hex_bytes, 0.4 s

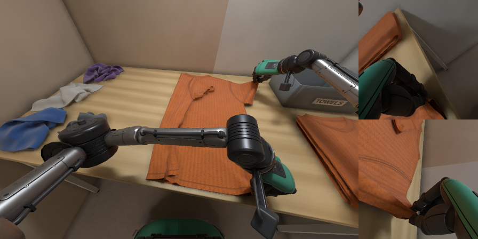R 404 323 563, 30 81 50, -81 -6 59, 0, tips 17 41 125, 23 55 127, 4 45 125, -13 47 122, -28 49 109. L 207 358 75, 2 100 0, -98 2 18, 0, tips 13 -42 124, 22 -49 125, 3 -52 127, -13 -47 122, -27 -49 109. Base. Head 0 34. Camera 401, 0 74 67, 100 0 0

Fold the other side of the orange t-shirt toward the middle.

7EAAC05AB72481C720FF680080080080080080080080080080080080080080080080090B713800800800FFF8047FE80C800800800800800800800800800800800800800800800800800
